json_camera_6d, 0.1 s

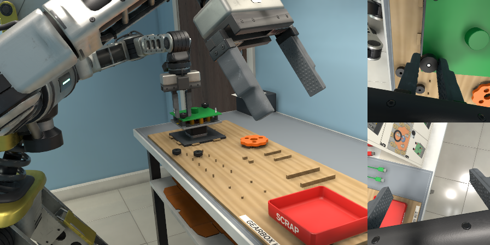R 115 -31 410, 47 87 -15, -68 25 -69, 110. L -2 -29 1117, 8 96 27, 97 -14 21, 24. Base. Camera 378, -8 -96 -27
{"right": {"position": [0.115, -0.031, 0.410], "rotation": [0.561, -0.427, -0.709, -0.680, 0.251, -0.689], "gripper": 0.110}, "left": {"position": [-0.002, -0.029, 1.117], "rotation": [-0.237, -0.240, 0.941, 0.968, -0.140, 0.208], "gripper": 0.024}, "base": [0.000, 0.000, 0.000]}

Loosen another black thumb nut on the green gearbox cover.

{"right": {"position": [0.115, -0.032, 0.410], "rotation": [0.563, -0.426, -0.708, -0.679, 0.251, -0.690], "gripper": 0.110}, "left": {"position": [-0.002, -0.029, 1.118], "rotation": [-0.211, -0.244, 0.947, 0.974, -0.134, 0.183], "gripper": 0.038}, "base": [0.000, 0.000, 0.000]}
